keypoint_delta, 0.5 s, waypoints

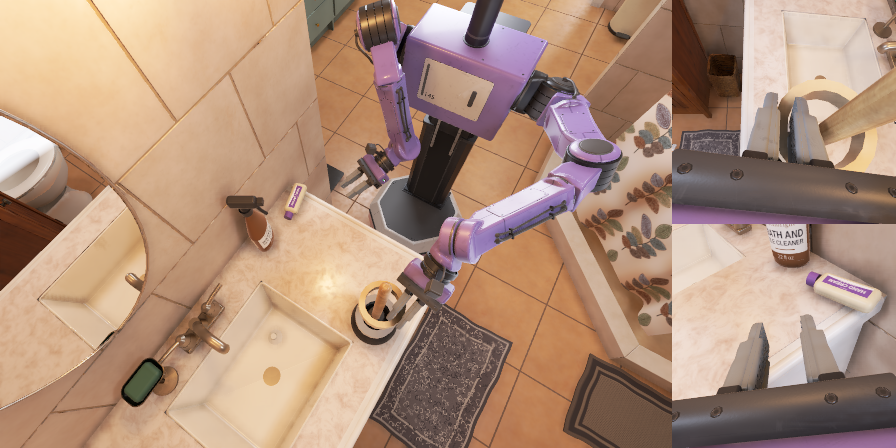R -12 904 516, -81 41 -42, -46 0 89, 32. L 89 712 101, -53 62 -57, -74 0 68, 14. Camera 1958, -5 91 40, 100 5 0

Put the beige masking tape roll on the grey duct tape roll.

R500500500502499496498499504 L495629499510502492489502512
